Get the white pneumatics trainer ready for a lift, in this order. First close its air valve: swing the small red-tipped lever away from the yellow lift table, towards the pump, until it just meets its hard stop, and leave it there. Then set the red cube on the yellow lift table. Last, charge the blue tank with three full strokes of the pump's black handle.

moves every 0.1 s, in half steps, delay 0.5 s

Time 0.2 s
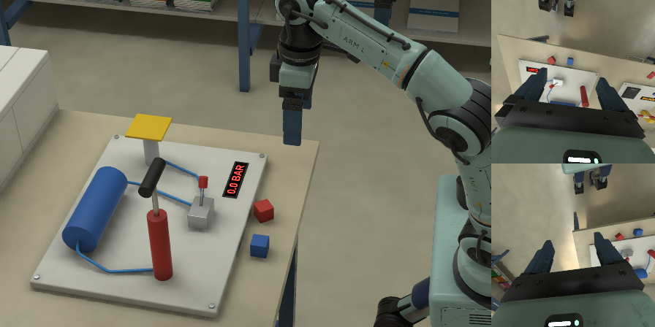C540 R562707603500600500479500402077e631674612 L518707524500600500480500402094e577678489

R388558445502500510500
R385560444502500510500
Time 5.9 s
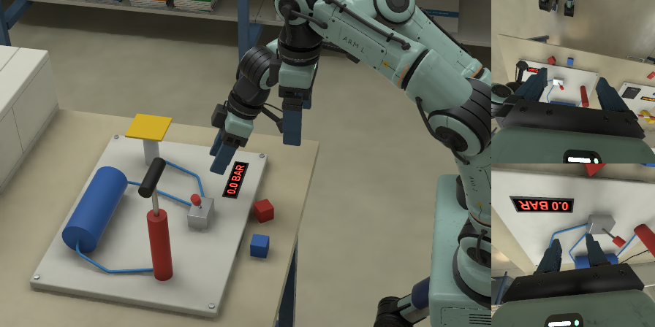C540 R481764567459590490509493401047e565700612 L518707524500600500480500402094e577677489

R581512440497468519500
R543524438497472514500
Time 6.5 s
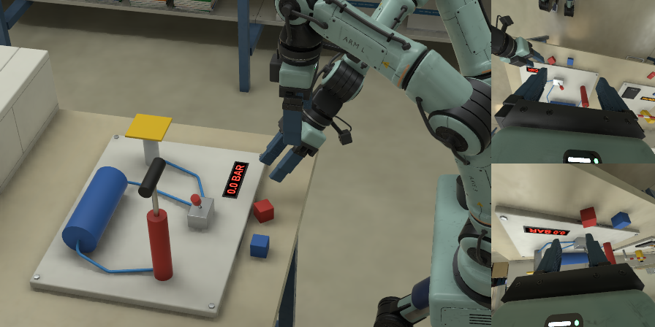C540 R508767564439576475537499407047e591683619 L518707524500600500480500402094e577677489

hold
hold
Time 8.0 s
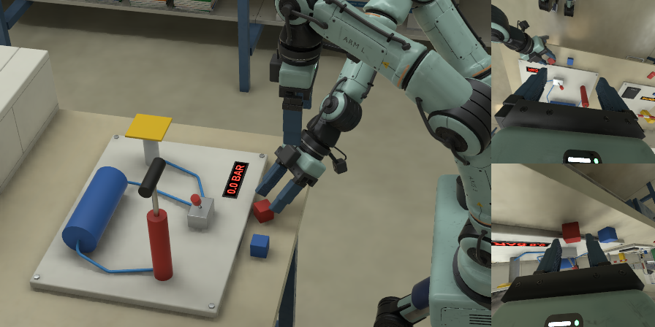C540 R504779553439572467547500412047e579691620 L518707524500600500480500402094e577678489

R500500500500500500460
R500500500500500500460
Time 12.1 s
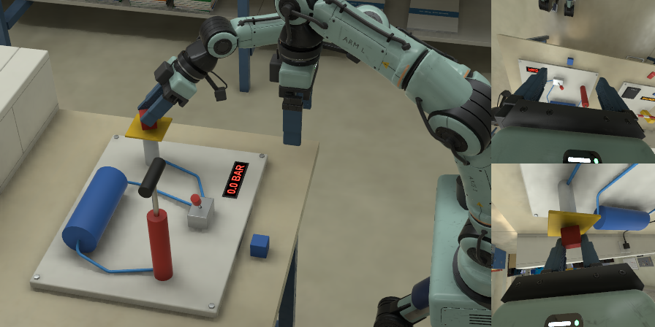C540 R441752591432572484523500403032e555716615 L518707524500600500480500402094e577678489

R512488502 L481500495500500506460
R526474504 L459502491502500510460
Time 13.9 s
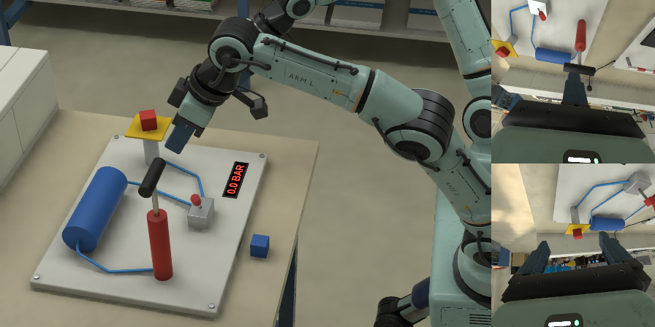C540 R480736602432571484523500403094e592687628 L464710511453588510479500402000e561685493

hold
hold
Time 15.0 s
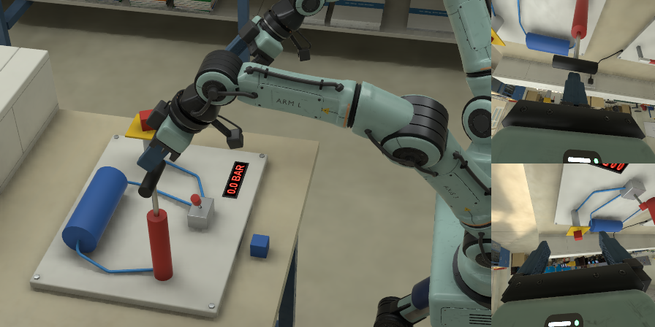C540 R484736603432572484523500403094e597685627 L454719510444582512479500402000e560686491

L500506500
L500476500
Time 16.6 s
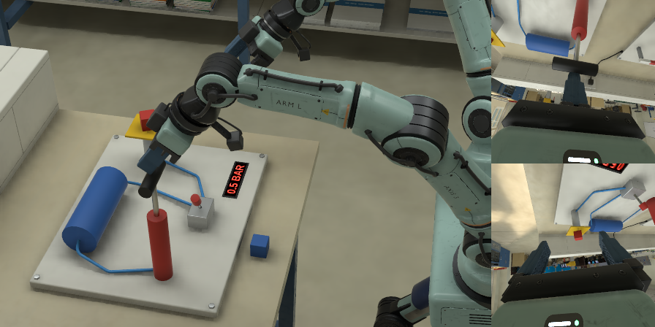C540 R484736603432572484523500403094e597685627 L454720510444582512479500402000e560686491

L500504500
L500476500
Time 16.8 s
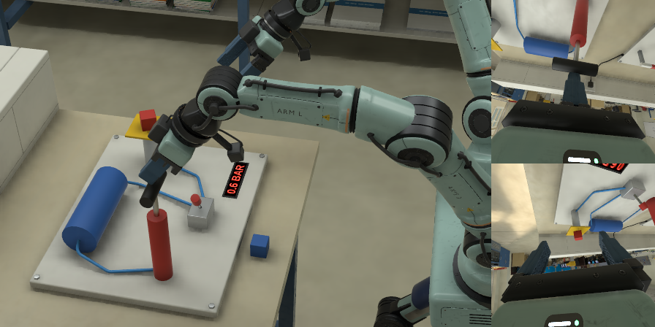C540 R484736603432572484523500403094e597685627 L454726510443582512479500402000e561686490

L500442500
L500420500
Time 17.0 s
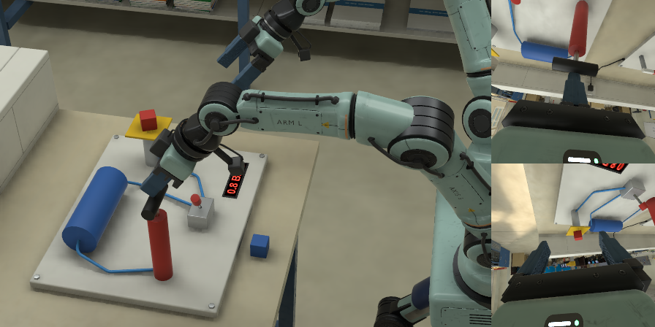C540 R484736603432572484523500403094e597685627 L454733510443581512479500402000e561685489

L500412500
L500418500
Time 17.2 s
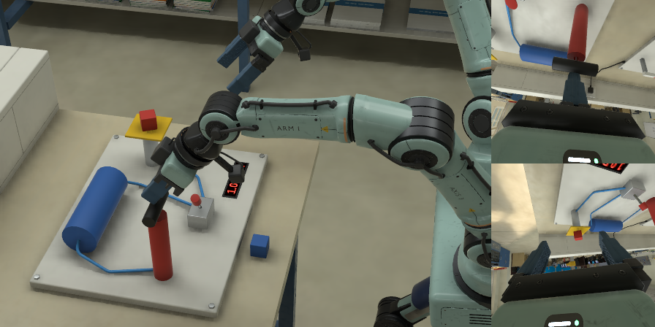C540 R484736603432572484523500403094e597685627 L454736510443581512479500402000e561685489

L498440501
L498466501
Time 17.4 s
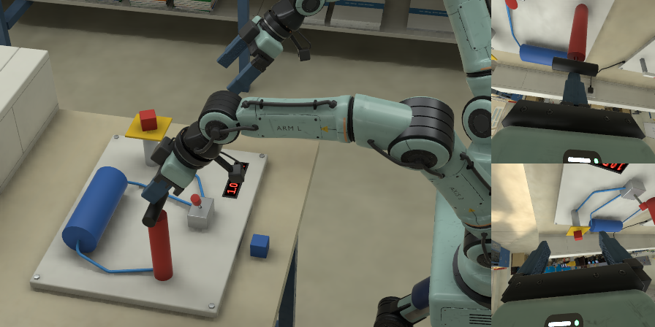C540 R484736603432572484523500403094e597685627 L454735510443581512479500402000e561685489

L498506501
L500540500
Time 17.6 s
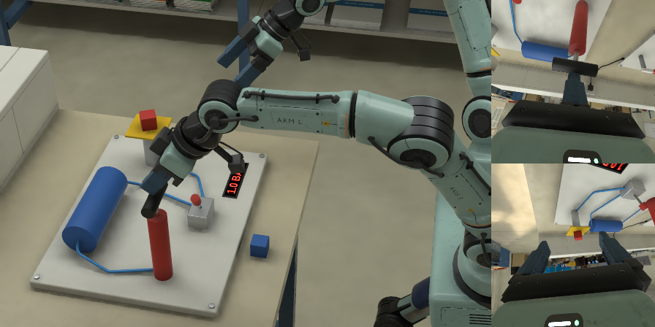C540 R484736603432572484523500403094e597685627 L454729510444582512479500402000e561685490

L500572500
L500590500
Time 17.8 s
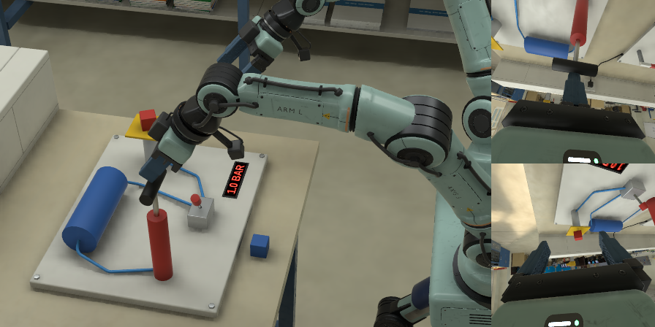C540 R484736603432572484523500403094e597685627 L455722510444582512479500402000e560686491

L500590500
L500580500
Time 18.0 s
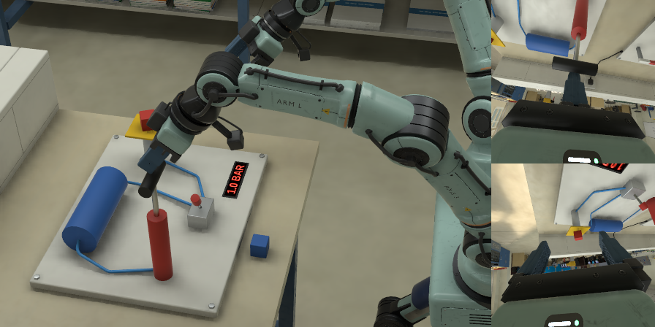C540 R484736603432572484523500403094e597685627 L454718510444582512479500402000e560686491

L500558500
hold
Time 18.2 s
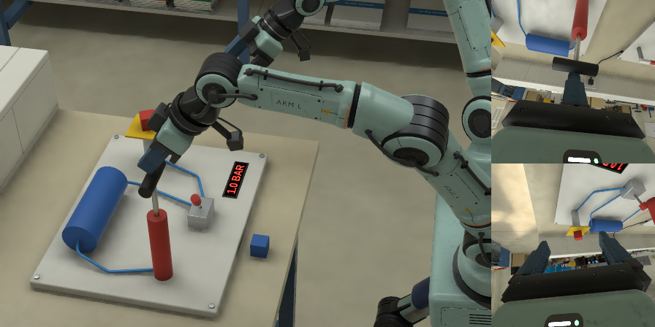C540 R484736603432572484523500403094e597685627 L454720510444582512479500402000e560686491

L500504500
L500476500
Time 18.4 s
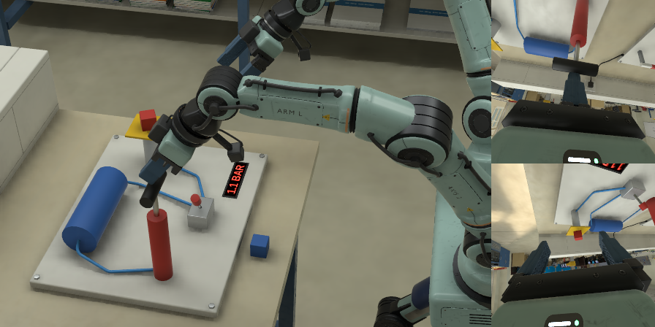C540 R484736603432572484523500403094e597685627 L454726510444582512479500402000e561686490

L499442498
L499420498
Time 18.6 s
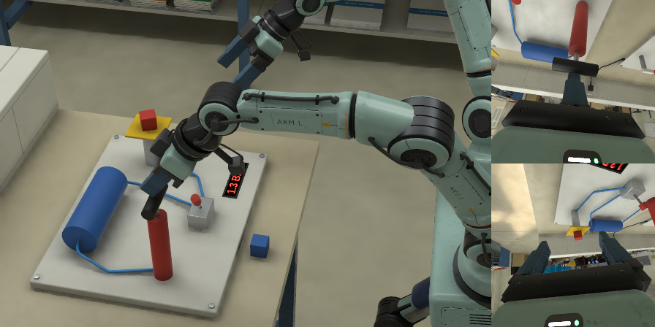C540 R484736603432572484523500403094e597685627 L454733510443581512479500402000e561685489

L499412498
L499418498
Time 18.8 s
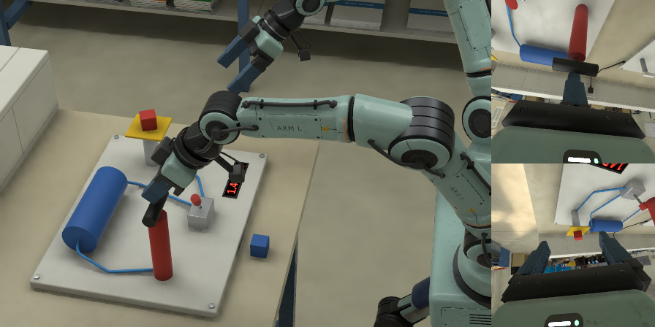C540 R484736603432572484523500403094e597685627 L454736510443581512479500402000e561685489

L498440501
L498462501
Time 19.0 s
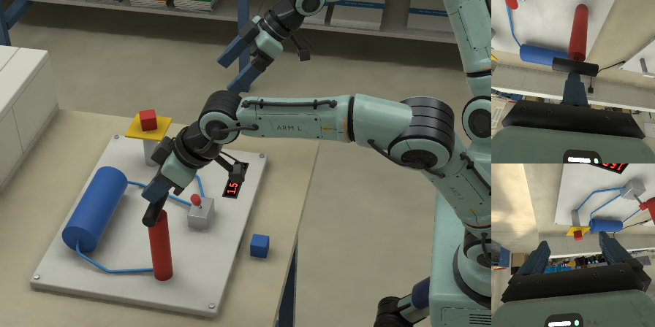C540 R484736603432572484523500403094e597685627 L454735510443581512479500402000e562685489

L498480501
hold
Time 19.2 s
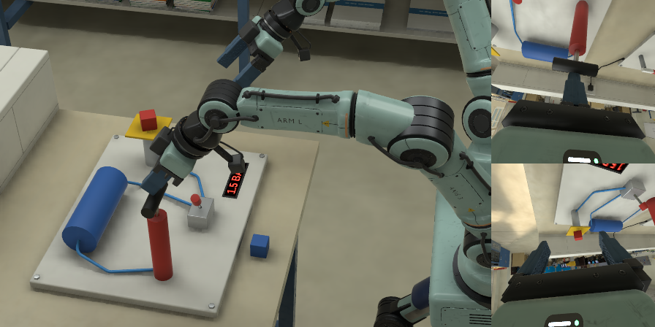C540 R484736603432572484523500403094e597685627 L454729510444582512479500402000e561685490

hold
hold
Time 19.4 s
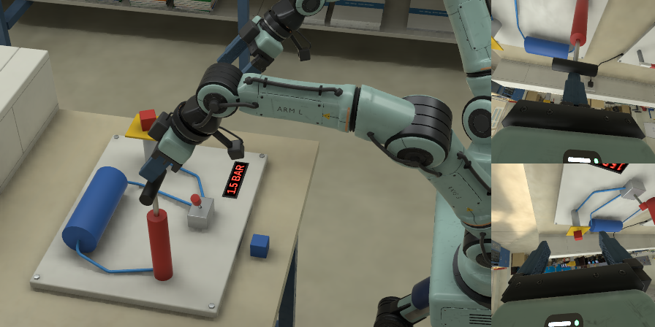C540 R484736603432572484523500403094e597685627 L455722510444582512479500402000e560686491

hold
L513488501500500500540
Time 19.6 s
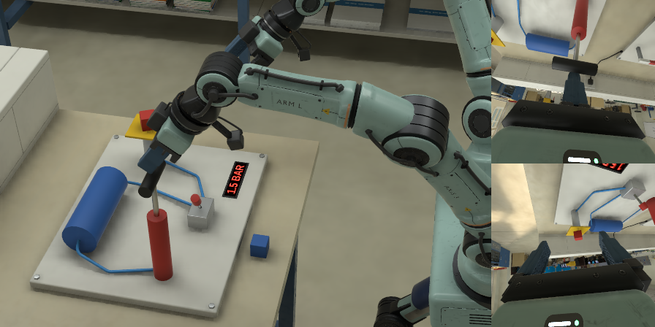C540 R484736603432572484523500403094e597685627 L454718510444582512479500402000e560686492

L530474500500500500540
L560462499500500500540
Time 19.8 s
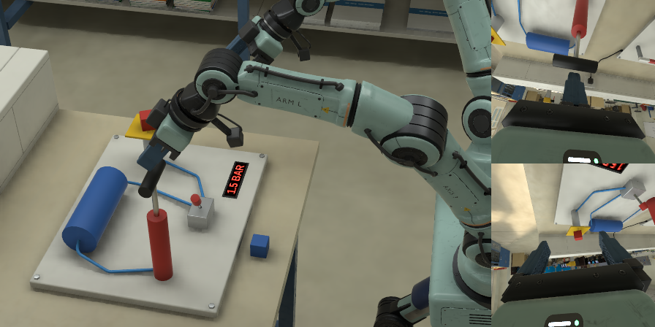C540 R484736603432572484523500403094e597685627 L454717510444582512479500402000e559686492

L584462497500500500540
L596466496500500500540
L594474497500500500525
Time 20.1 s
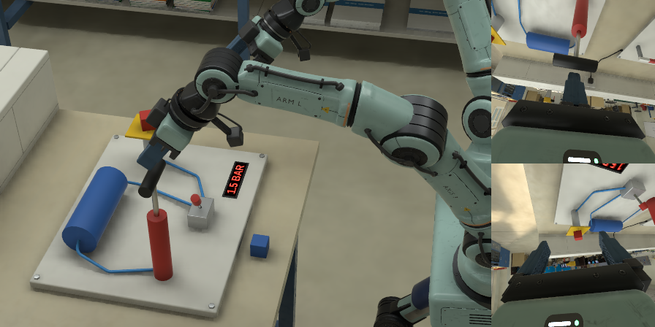C540 R484736603432572484523500403094e597685627 L454717510444582512479500402000e559686492

L580482499
L561490500
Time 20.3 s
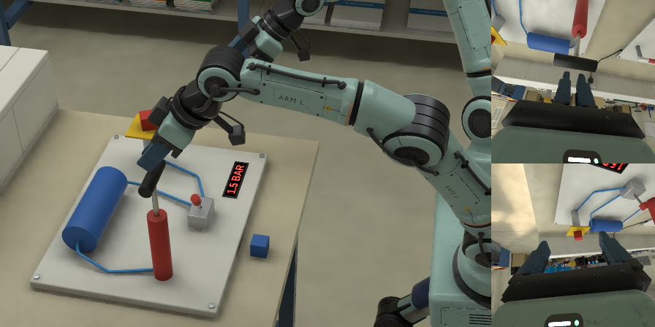C540 R484736603432572484523500403094e597685627 L456715510444582512479500402030e561685491

L537494500
hold
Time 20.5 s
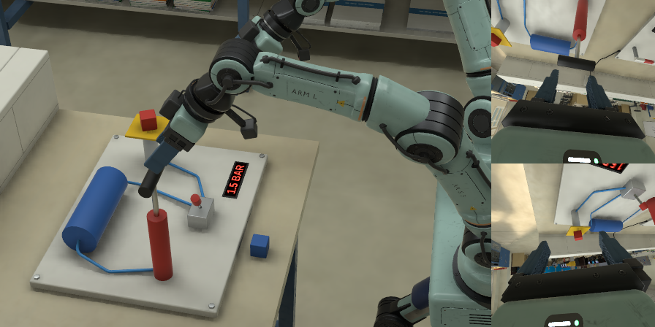C540 R484736603432572484523500403094e597685627 L462712510444582512479500402069e566682489

L506500500
hold
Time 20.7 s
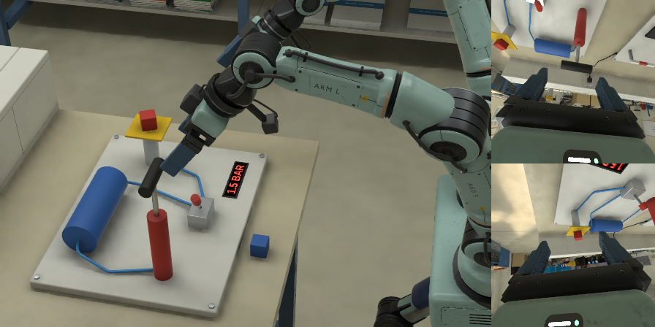C540 R484736603432572484523500403094e597685627 L470709509443582512479500402094e574679486

hold
hold
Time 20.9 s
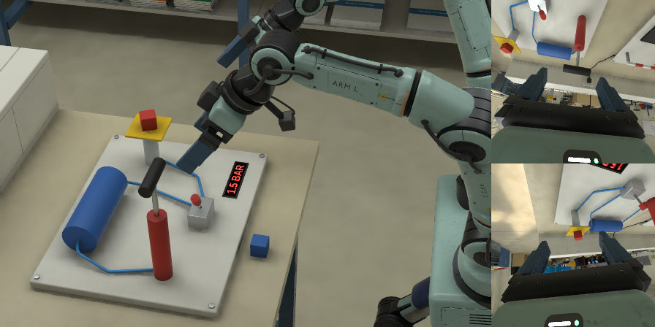C540 R484736603432572484523500403094e597685627 L476708509443582512480500402094e580678484

hold
hold
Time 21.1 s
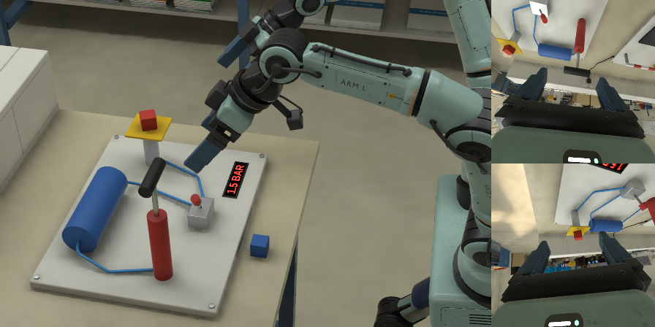C540 R484736603432572484523500403094e597685627 L478708509443582512480500402094e581678483

hold
hold
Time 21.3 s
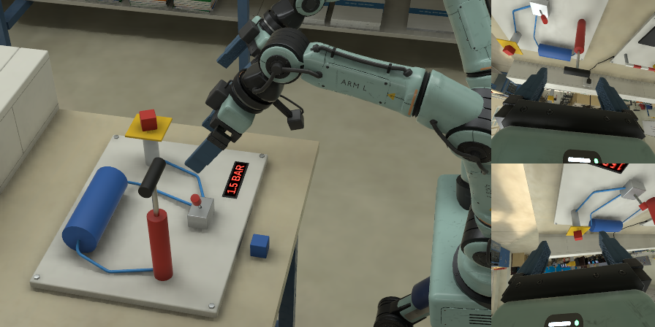C540 R484736603432572484523500403094e597685627 L478708509444582512479500402094e582678483

hold
hold
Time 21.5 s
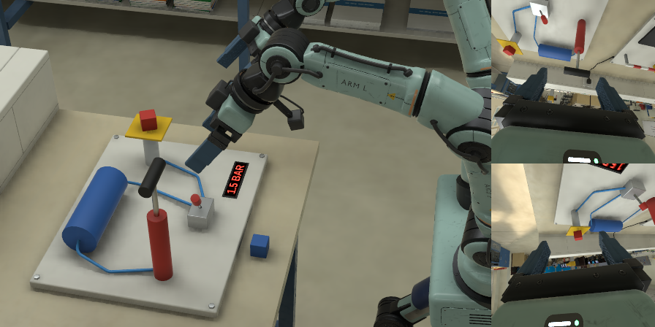C540 R484736603432572484523500403094e597685627 L478708509444582512479500402094e582678483

hold
hold
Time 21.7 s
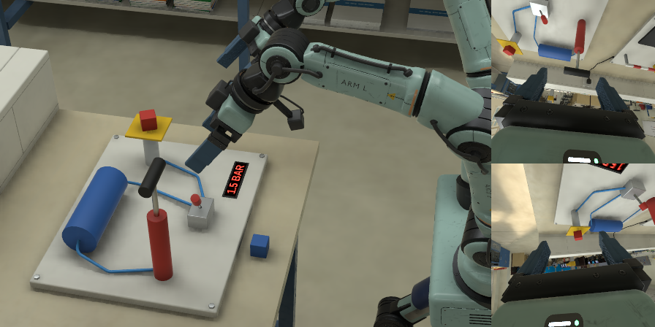C540 R484736603432572484523500403094e597685627 L478708509444582512479500402094e582678483

hold
hold
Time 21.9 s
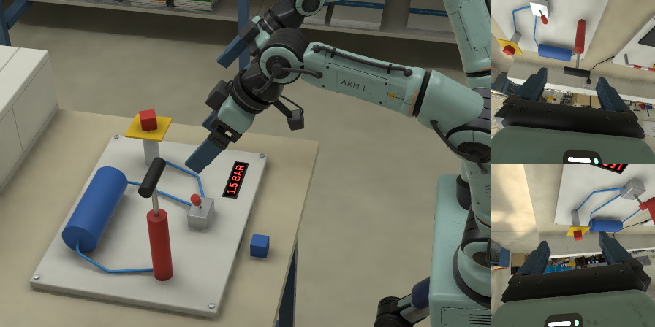C540 R484736603432572484523500403094e597685627 L478708509444582512479500402094e582678483

done
